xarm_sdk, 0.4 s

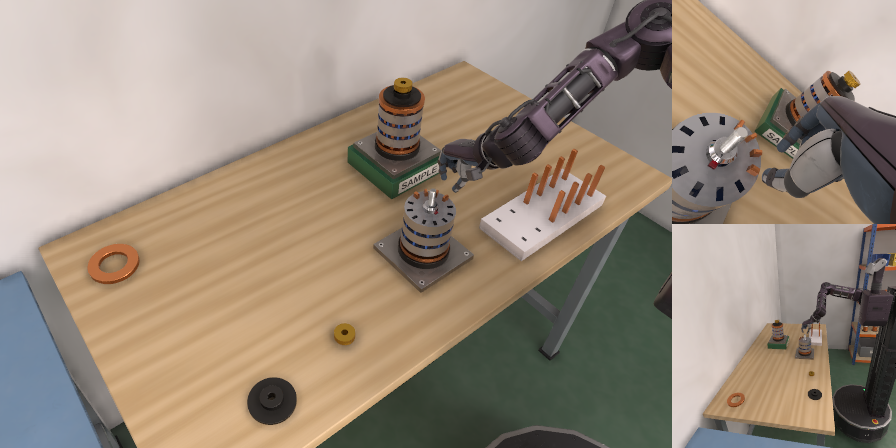R 526 27 182, 11 1 -99, 99 -7 11, 12, tips 13 22 104, 12 56 105, 6 37 57, -9 35 50, -18 34 45. Base. Camera 19 681 891, 56 -42 -72, -60 -80 0
arm.set_servo_cartesian([526.1, 27.1, 182.0, 173.9, -0.9, 86.0])
arm.set_gripper_position(126)
arm.move_thumb(12.8, 21.8, 104.4)
arm.move_index(12.5, 55.8, 105.1)
arm.move_middle(5.7, 37.0, 57.0)
arm.move_ring(-8.6, 35.0, 50.1)
arm.move_little(-18.5, 33.6, 45.5)
base.move(0.0, 0.0, 0.0)

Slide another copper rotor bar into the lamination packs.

arm.set_servo_cartesian([514.4, -30.4, 184.1, 175.4, -0.4, 109.3])
arm.set_gripper_position(90)
arm.move_thumb(13.1, 23.3, 104.4)
arm.move_index(12.9, 54.7, 104.8)
arm.move_middle(5.7, 36.0, 61.0)
arm.move_ring(-8.5, 34.6, 54.7)
arm.move_little(-17.4, 33.4, 48.9)
base.move(-0.1, 0.1, 0.0)
